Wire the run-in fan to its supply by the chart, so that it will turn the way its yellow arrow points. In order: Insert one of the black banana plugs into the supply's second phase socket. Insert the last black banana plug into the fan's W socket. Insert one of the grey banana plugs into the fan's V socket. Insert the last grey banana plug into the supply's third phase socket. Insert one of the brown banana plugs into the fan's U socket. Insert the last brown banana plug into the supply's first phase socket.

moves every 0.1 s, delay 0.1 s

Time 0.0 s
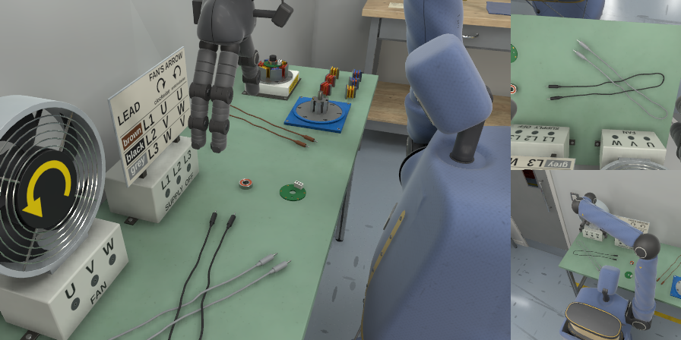C535 R494572401501600500467500406152t500408677i515590678m485590678e579509473

R501499499
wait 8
Rt500501500i500499500m500499500
R503499498t500509500i500491500m500491500
R504499497t500512500i500488500m500488500e504499501
Rt500511499i500489499m500489499
R502499499t500508499i500490499m500490499
R501500499t500506500i500489500m500489500
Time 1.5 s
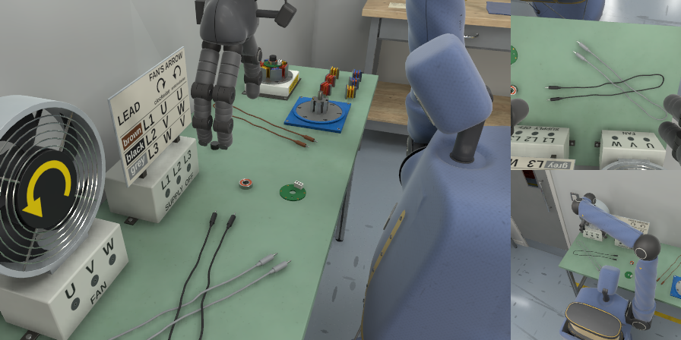C535 R495572400501600500467501406130t500423677i515575678m485575678e581509473

Rt500506500i500488500m500488500
Rt500506500i500488500m500488500
Rt500507500i500488500m500488500 B499502499
Rt500508500i500488500m500488500 B496508495
R501499498t500509500i500488500m500488500 B491518488
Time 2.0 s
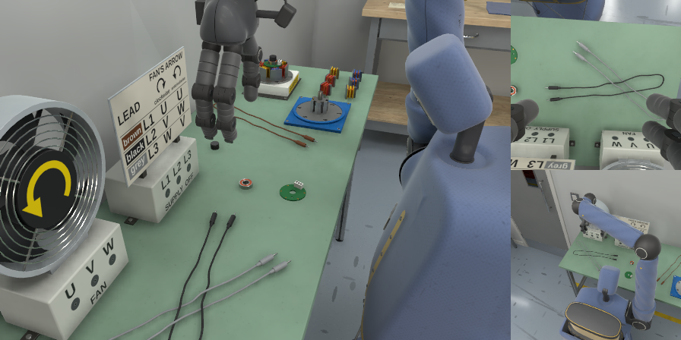C535 R495573400501600500467500406101t500433677i515556678m485556678e581509472

Rt500509500i500488497m500488497 B486529481
Rt500509500i500488491m500488491 B482539475
Rt500510500i500487484m500487484 B478547471
Rt500510500i500488486m500488486 B475553467
Rt500511494i500489491m500489491 B473557463
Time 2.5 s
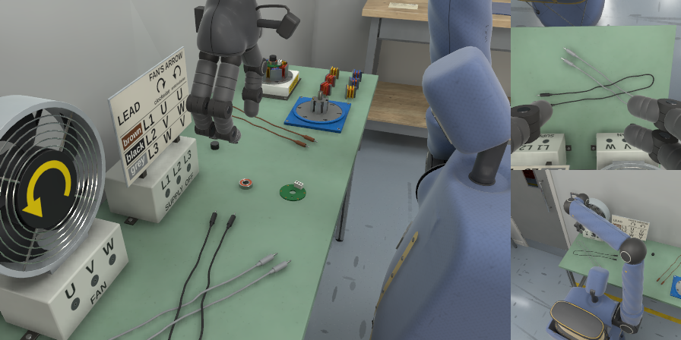C535 R495573387501600500458500409064t500448677i515535663m485535663e588509451

Rt500512489i500490497m500490497 B472560461
Rt500512484i500494499m500494499 B472561461
Rt500512488i500495500m500495500 B472560463
Rt500509493i500495500m500495500 B474557465
Rt500507498 B476551468
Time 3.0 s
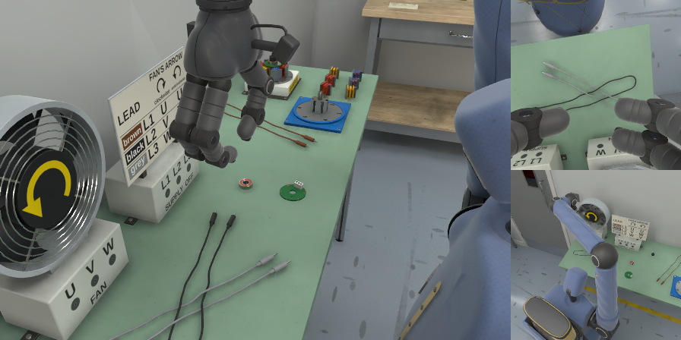C535 R494573369501600500446500416034t500468659i515524660m485524660e594509420

Rt500505499 B479544472
Rt500505500 B483536477
B487526483
Rt500509496i500494497m500494497 B492516490
Rt500501500i500499500m500499500
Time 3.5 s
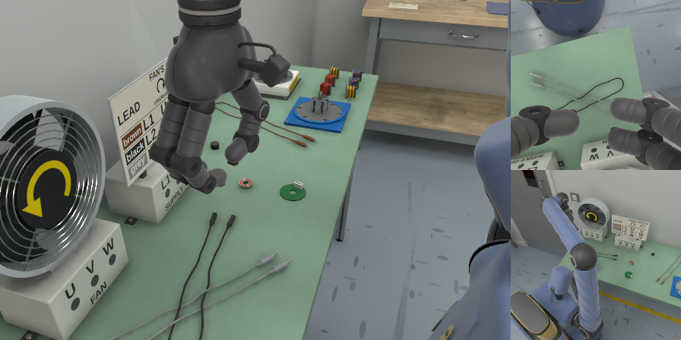C535 R492573359501600500439501420022t500476658i515520659m485520659e596509402

Rt500507497i500494498m500494498
Rt500499502i500503502m500503502
hold
hold
hold
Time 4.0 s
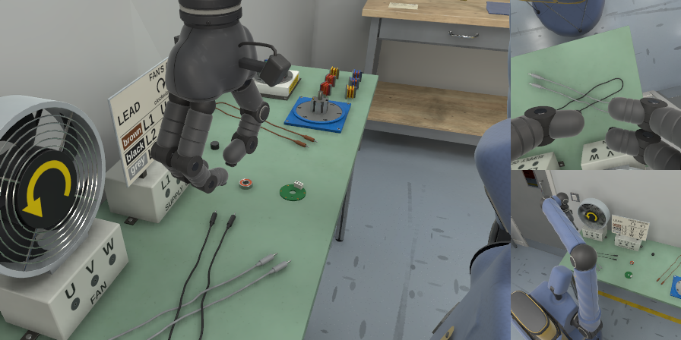C535 R492573359501600500439500420021t500477658i515521660m485521660e596509402

hold
R498511513500505500500e499501520
R496525527501510500500e501502537
R494535540501513499500e499504547
R494539545501515499500e492508553
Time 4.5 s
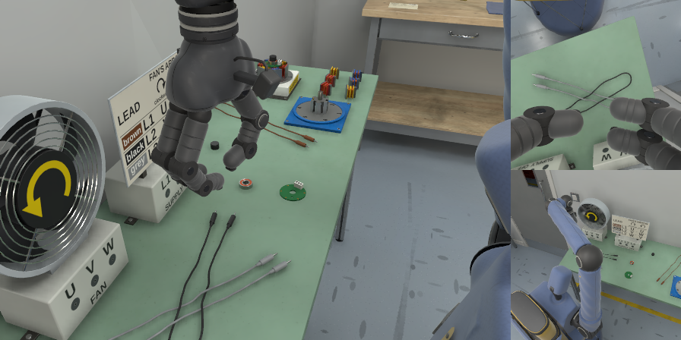C535 R490582369502600501430502428022t500477658i515521660m485521660e596509414

R493541547501517499500e485513557
R493542547501517499500e483517555
R493542546501516499500e484518551
R493541546501516499500e485519547
R493541546502516499500e489517539
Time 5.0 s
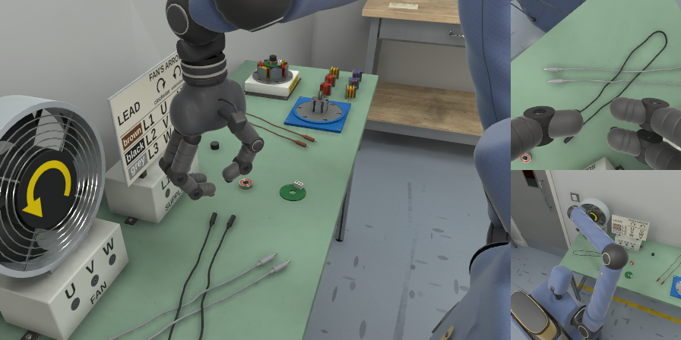C535 R486605395505600501412505453022t500477658i515521660m485521660e588518442

R493542546502517499500e494513530
R493542546501517499500e493514530
R493540546501516499500e490519535
R492541547501516499500e487523537
R492542547501516499500e488524535
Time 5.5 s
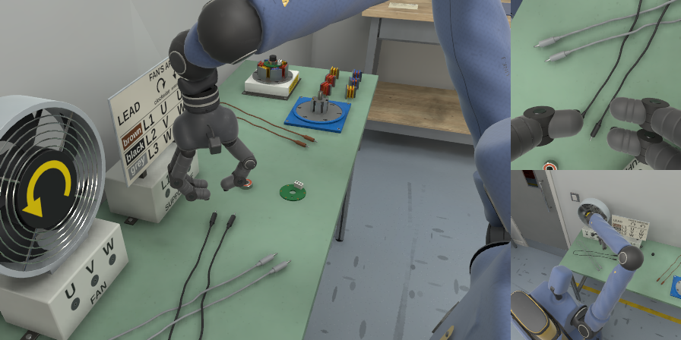C535 R482628421508600501402508482022t500477658i515521660m485521660e583527460

R493540545501516499500e488524533
R495537543501515499500e489523531
R495532537501513499500e491521526
R496527530501510499500e492518521
R497519521501508500500e494514515
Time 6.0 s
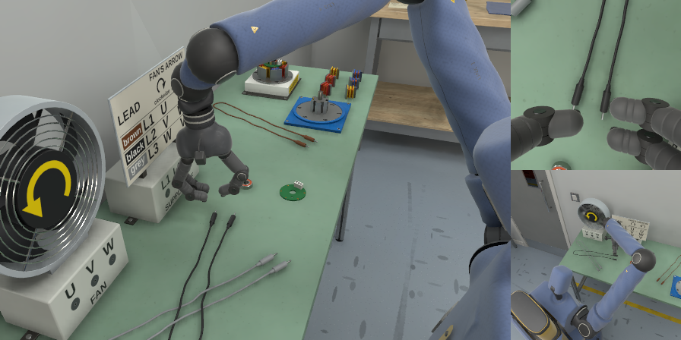C535 R479647443510599499401511507022t500477658i515521660m485521660e578539475

R498512514501506500500e496510510
R499506506e497506505
R499501501e498502502
hold
hold
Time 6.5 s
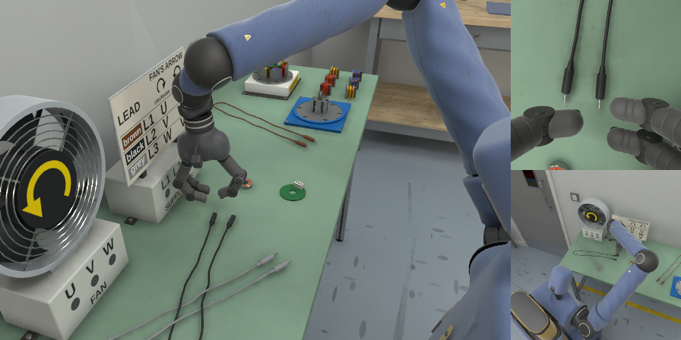C535 R478651447510599499401510513022t500477658i515521660m485521660e577541477

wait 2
R500498498
hold
R501498498
R501498498
hold
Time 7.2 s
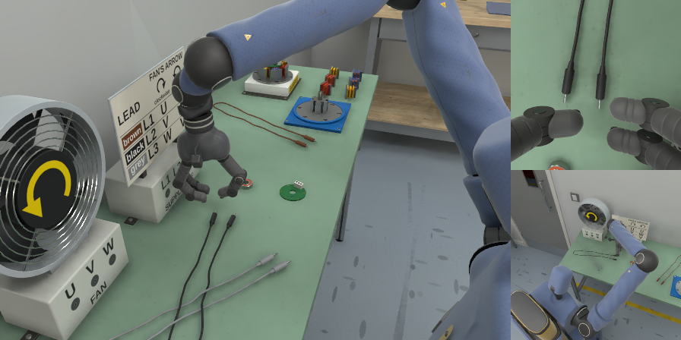C535 R479650446510599499401510512022t500477658i515521660m485521660e577541477

hold
R498510490500501500500
R497521482
R496525481500501500500
R497521484e487511505
R499517490e491509505
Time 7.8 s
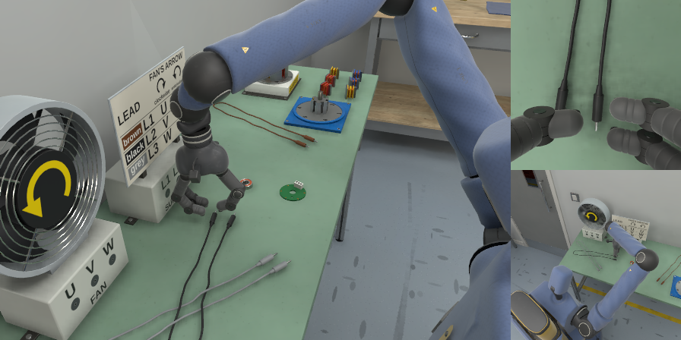C535 R477659440511599499402511514022t500477658i515521660m485521660e571545479

R500513495e494508505
R500507499
hold
R500499499
hold
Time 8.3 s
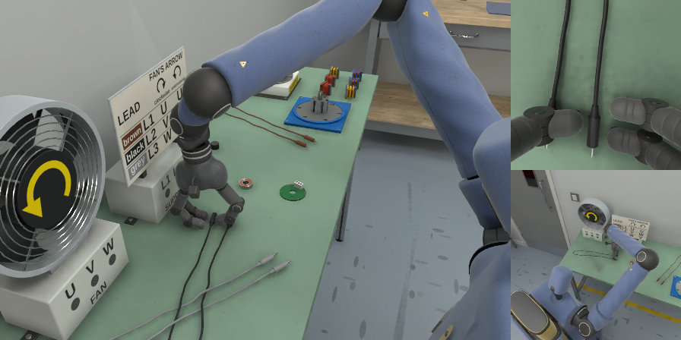C535 R477664439510599499402510514022t500477658i515521660m485521660e570547480

hold
hold
Rt500505500i500496500m500496500
Rt500506500i500495500m500495500
Ri500495500m500495500
Rt500504500i500495500m500495500
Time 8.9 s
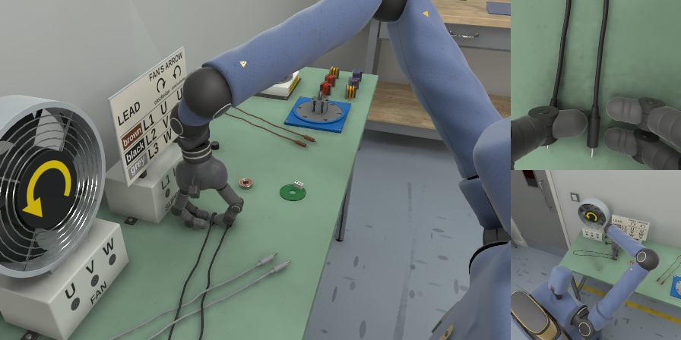C535 R477663439510599499402510514013t500482658i515517660m485517660e570547480

Ri500495500m500495500
R500500498500501500500t500503500i500495500m500495500
Rt500503500i500495500m500495500
Rt500499500i500495500m500498500
Rt500503498i500497498m500496498
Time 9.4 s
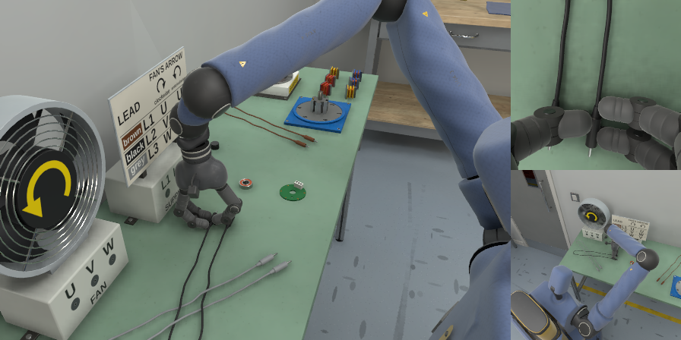C535 R477664439511599498402511515004t500485659i515510661m485512661e570547480

R501499499t500510494i500492495m500491495
Rt500509495i500494496m500493496
Rt500509495i500494497m500493496
Rt500510495m500492496
Ri500493496
Rt500511494i500492496m500491496
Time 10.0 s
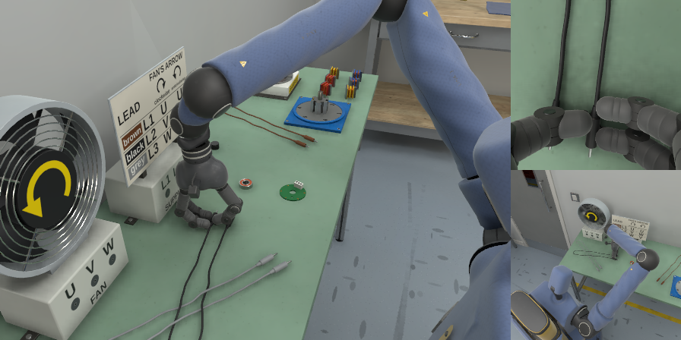C535 R477664439510599498402511515003t500485659i515510660m485511660e570547480

hold
Rt500512493i500491495m500490495
hold
R500497499t500513492i500490494m500489494
R500488499500499500500
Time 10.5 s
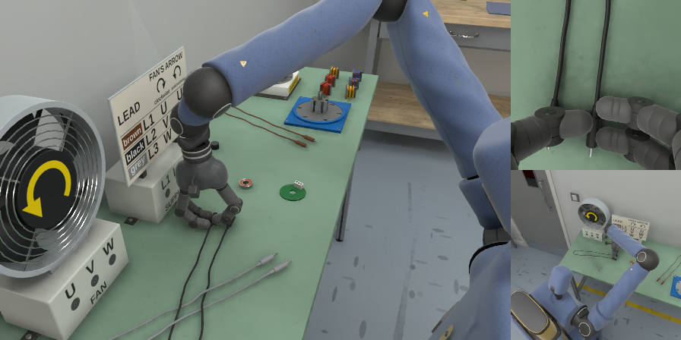C535 R477663439510599498402511515002t500486659i515509660m485511660e570547480

R500477500500496500500
R502470504500486501500t500514492i500489494m500488494e512482486
R503468509501475502500e517477482
R504470511501469502500t500515490i500488493m500487493e519478483
R503474513500466502500e519481486
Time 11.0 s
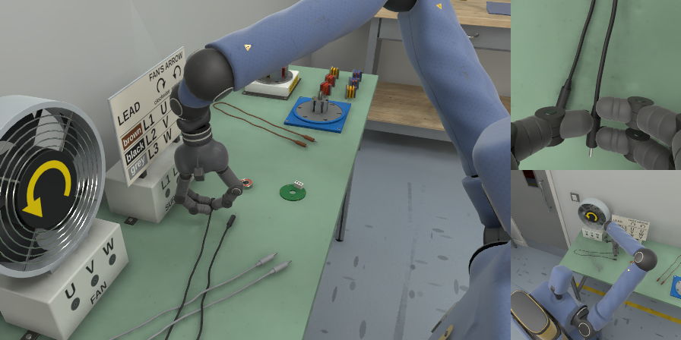C535 R478651442508600501401508489002t500486659i515509660m485511661e578538473

R503481514499465502500t500516489i500487492m500486492e519484490
R503487513499464502500e518488494
R503495513500464503500e515494501
R503501513500465502500t500517489i500486492m500485492e510506515
R503506513499467502500
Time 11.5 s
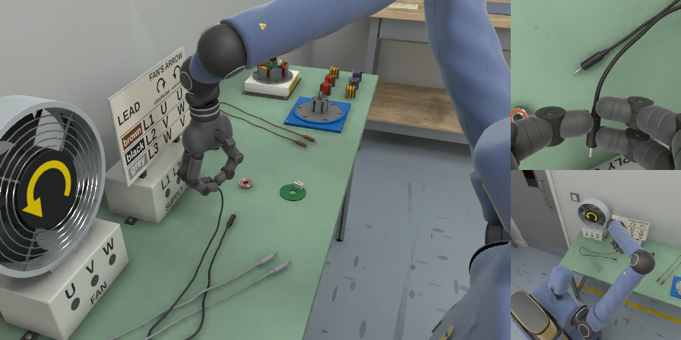C535 R479644450503600503428504431002t500486659i515509660m485511661e586533472

R503511513498468501500t500518488i500485491m500484491
R502511510499472501500
R500510508499478501500t500519487m500483490e499513518
R495510506500487500500e493516518
R492511505500494500500t500520486i500484490m500482490e489512511
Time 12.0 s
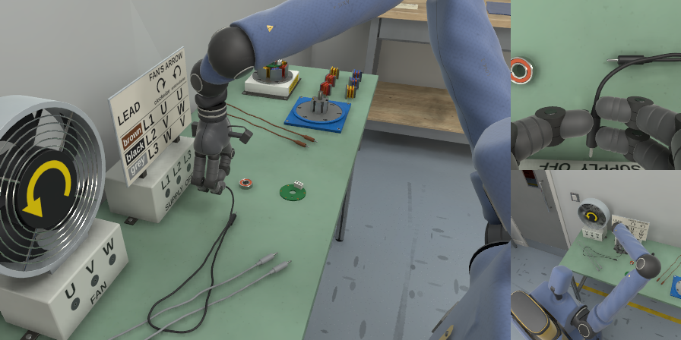C535 R480650456500600500470500405002t500486659i515509661m485511661e587538480

R494506501e492506503
Re497502502
Rt500522485i500483489m500481489
hold
Rt500522484i500482488m500480488
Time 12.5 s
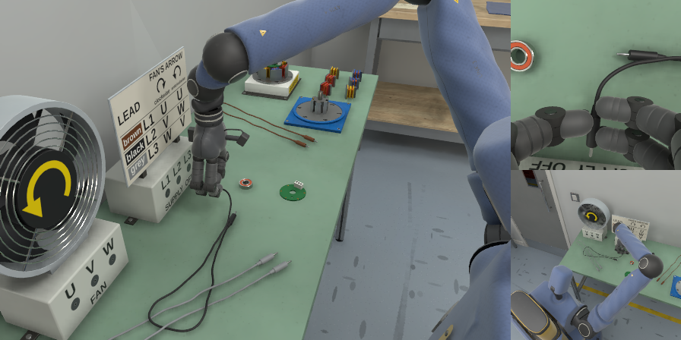C535 R478652457500600500473500404002t500486660i515509661m485511661e586539481

R497499499
R488499502t500523483i500481487m500479487
R480499505499501499500
R478500506t500524482i500480487
R480500506500501499500e481504491
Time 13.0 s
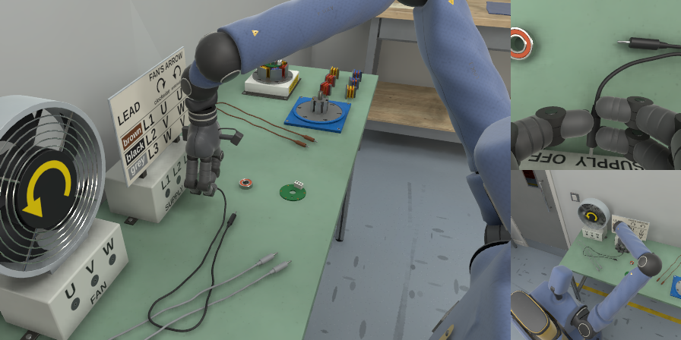C535 R472653459501600499472500404002t500486660i515509661m485511661e579541479

R486498504t500525481i500480486m500478486
R490498502
R493498501i500479486m500477486
R494499501
R496499500
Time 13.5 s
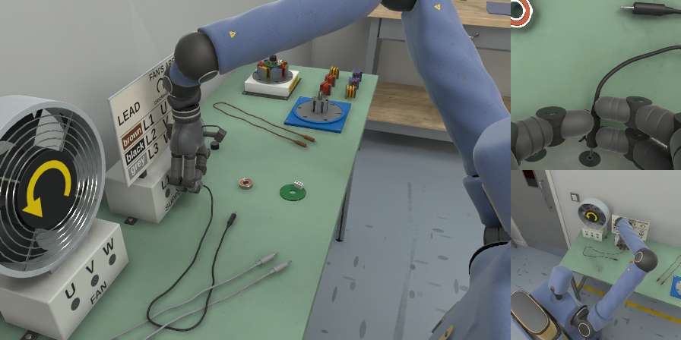C535 R465653461502600499471500404001t500486660i515508661m485511661e575541476

hold
hold
R496499500
R493499501
R492499501
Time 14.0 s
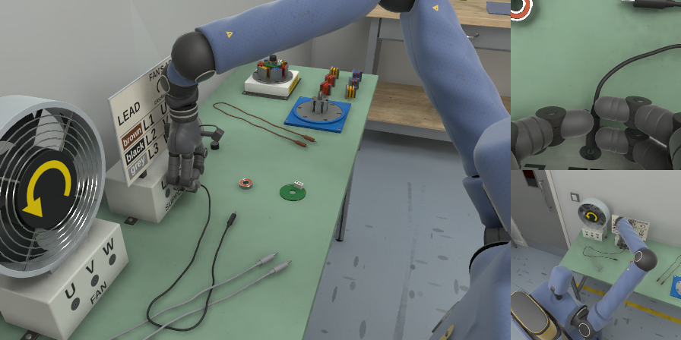C535 R464653462502600499471500404001t500486660i515508662m485511661e573542476

R493499501
R492499502t500526480i500479485
R493499501
hold
R494499501
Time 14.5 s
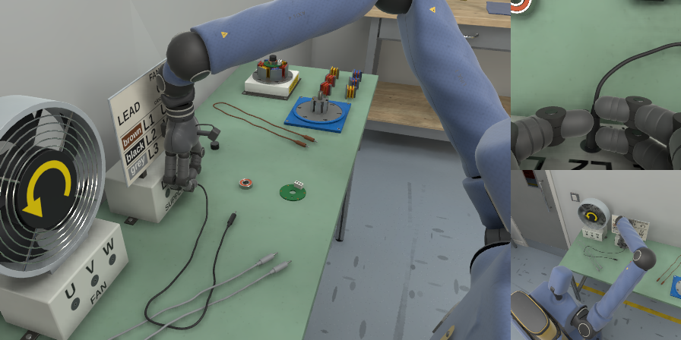C535 R462652462502600499471500404001t500486660i515508662m485511661e572542475

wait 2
R496500500t500523482i500482486m500480487
R499500499t500511491i500494493m500492494
Rt500496498i500508497m500506498
R499499499t500491500i500513499m500511499
Rt500490501i500514501m500512501
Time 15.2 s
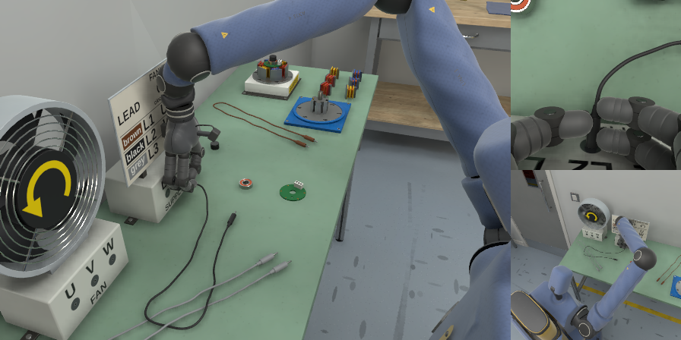C535 R462653462501600499471500404010t500483658i515514659m485515659e572542475

Rt500493500i500508501m500507501
Rt500498500
Ri500499500
Rt500501500i500499500m500499500
hold
R501497498500501500500
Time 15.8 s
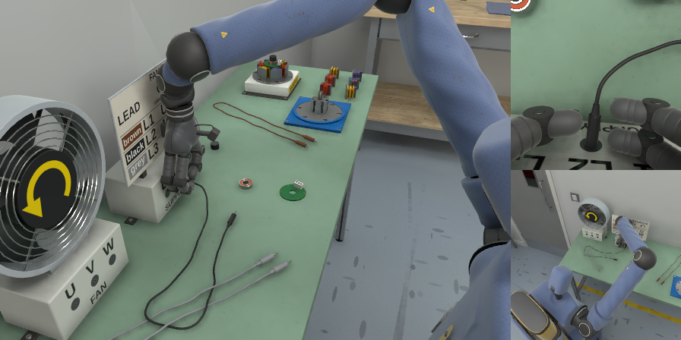C535 R462653462502600499471500404022t500477659i515521660m485522660e572542475

R504488497500503500500
R508479495500507500500
R513479491500518500500e512494502
R518485488500528500500e514499509
R520489486500534500500e514503514
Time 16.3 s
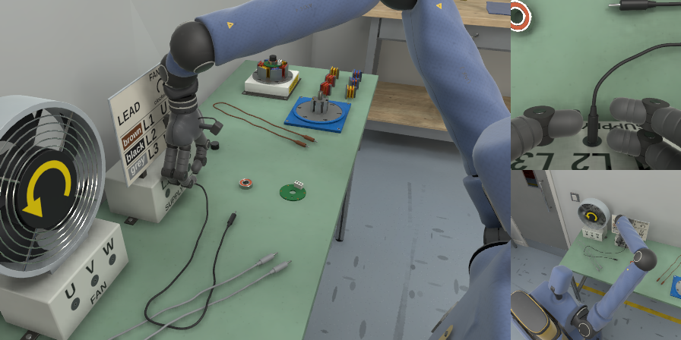C535 R466646460501600499453500411022t500477659i515521660m485521660e578540477

R521491486500535500500e513506516
R521494485500535500500e512507516
R521498485500535500500e511508516
R520502486500535499500e510507514
R520505486499535499500e512500506
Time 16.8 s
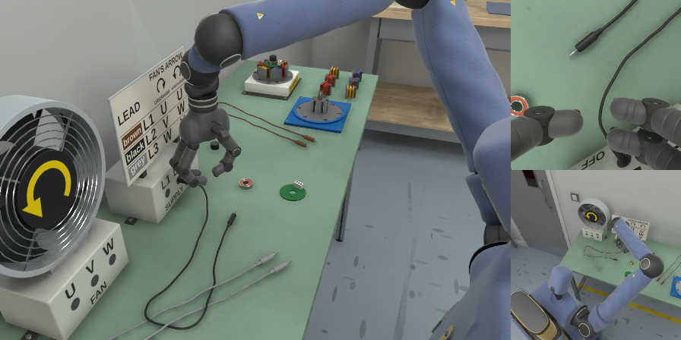C535 R477643453500600500410500457022t500477659i515521660m485521660e586542485

R520509486500534500500e511500506
R519510486500532500500e508506511
R516510489499528500500e505510514
R513508491499523500500
R510505492500517500500
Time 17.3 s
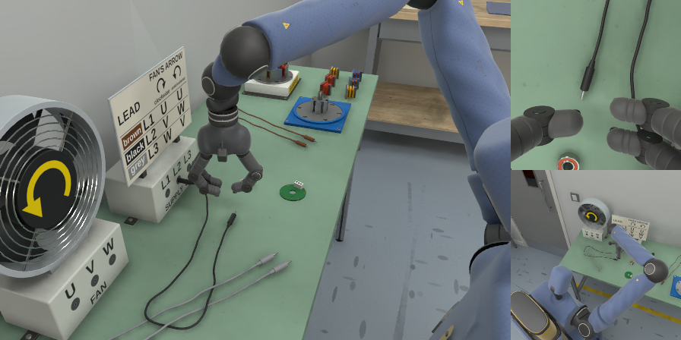C535 R487648447499600500401499514022t500477659i515521660m485521660e590544489

R507504493500512499500
R504502496500506499500
hold
hold
R500498499500500500500
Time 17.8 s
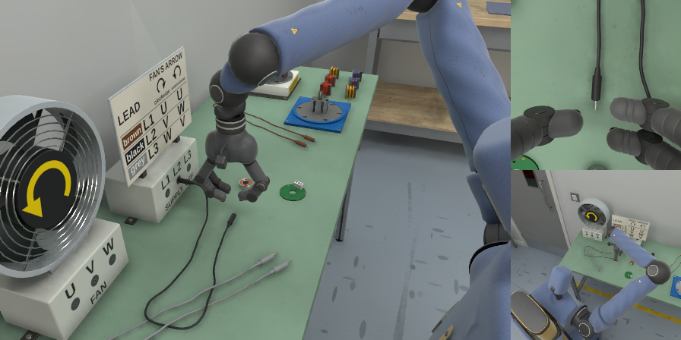C535 R490650445500600500404500528022t500477659i515521660m485521660e590546490

R500500497
R498510490
R495521484
R494525483500500500500e482511503
R496523486e486510503
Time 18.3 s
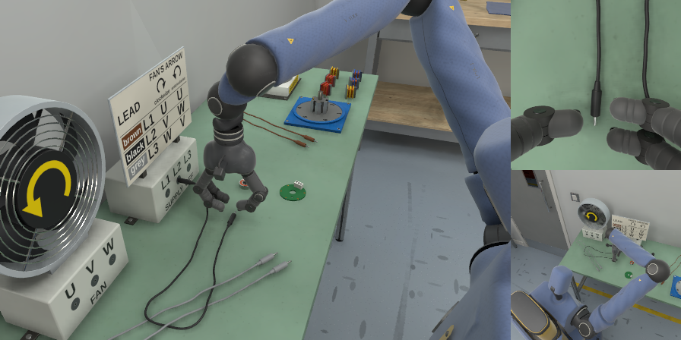C535 R488658440500600500404500528022t500477659i515521660m485521660e585548491

R499517492
R500512496
R500506498
hold
R500499499
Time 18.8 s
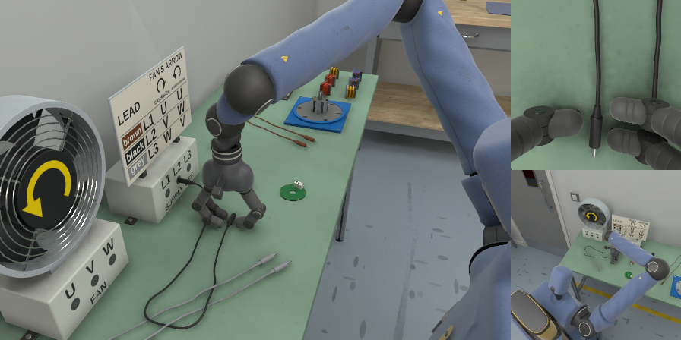C535 R488664438500600500404500528022t500477659i515521660m485521660e582551492

hold
Rt500504500i500496500m500496500
Rt500505500i500495500
Ri500495500m500495500
Rt500503500i500495500m500495500
Rt500503500i500495500m500495500
Rt500503500i500495500m500495500
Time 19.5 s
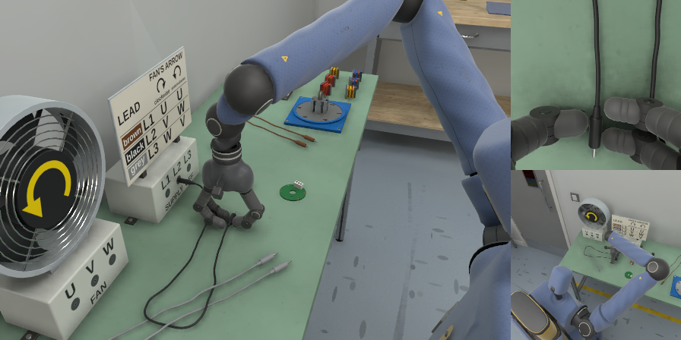C535 R488664438500600500404500528010t500482659i515515660m485515660e582551492

Rt500504500i500495500m500495500
Rt500499500i500495500m500501500
Ri500498500m500501500
Rt500504498i500498499m500497499
hold
